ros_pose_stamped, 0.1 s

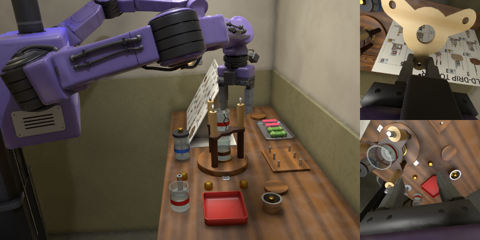R 568 -116 237, 0 -1 -100, 61 -79 0, 68. L 591 255 313, 0 0 -100, 31 95 0, 29. Camera 173 -906 541, 25 90 -36, 95 -29 -7
right_pose: {position: {x: 0.5684, y: -0.1162, z: 0.2367}, orientation: {x: 0.947, y: 0.322, z: -0.001, w: 0.002}}
right_gripper: {position: 0.0675}
left_pose: {position: {x: 0.5907, y: 0.2548, z: 0.3128}, orientation: {x: -0.157, y: -0.988, z: 0.000, w: 0.001}}
left_gripper: {position: 0.0289}

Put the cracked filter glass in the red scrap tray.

right_pose: {position: {x: 0.5641, y: -0.0398, z: 0.2555}, orientation: {x: 0.936, y: 0.351, z: -0.002, w: -0.002}}
left_pose: {position: {x: 0.5908, y: 0.2551, z: 0.3129}, orientation: {x: -0.157, y: -0.988, z: 0.000, w: 0.000}}
left_gripper: {position: 0.0149}
